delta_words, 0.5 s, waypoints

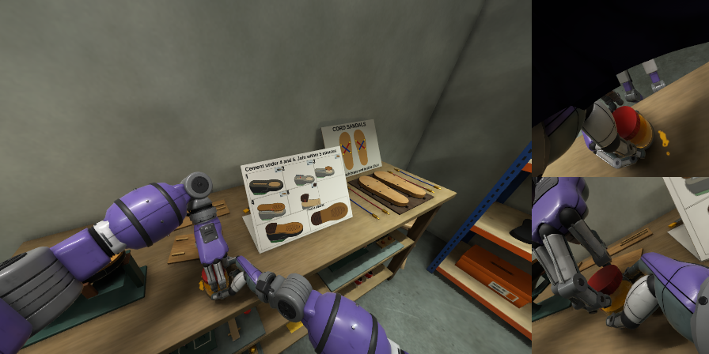R -135 502 266, -88 44 -16, -18 0 98, 60, tips 14 12 125, 23 89 129, 6 83 125, -10 43 56. L -137 449 267, 1 100 -1, -49 1 87, 71, tips 14 -4 124, 24 -91 126, 6 -90 126, -10 -40 64. Base. Camera 534, 0 52 85, 100 0 0

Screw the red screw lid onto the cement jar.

R right 0 tipaway 0 close 15t503547485i500489500m499475493r500500500 L left 2 down 1 ccw 36 tipleft 1 open 2t501502500i500499499m500499500r500500502 B500500500
